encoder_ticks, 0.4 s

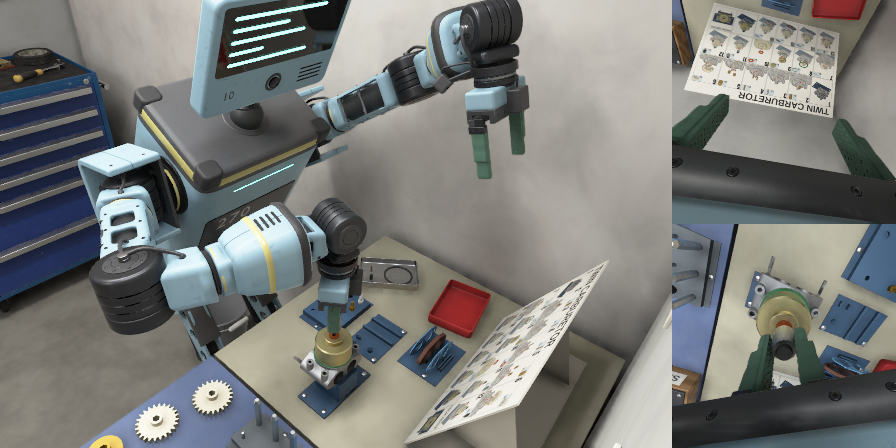R joints 129 31 -89 104 -81 94 -143, 484 -117 183, 0 0 -100, -58 81 0, 23. L joints 153 9 -84 44 -85 106 -144, 623 125 473, 32 0 -95, 0 100 0, 110. Torso joints 384. Base. Camera 894 -598 833, -54 62 -57, 74 67 3
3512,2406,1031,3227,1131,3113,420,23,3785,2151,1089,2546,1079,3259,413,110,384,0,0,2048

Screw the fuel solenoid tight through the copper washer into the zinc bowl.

3512,2410,1014,3236,1124,3092,421,0,3785,2151,1089,2547,1079,3259,414,110,384,0,0,2048
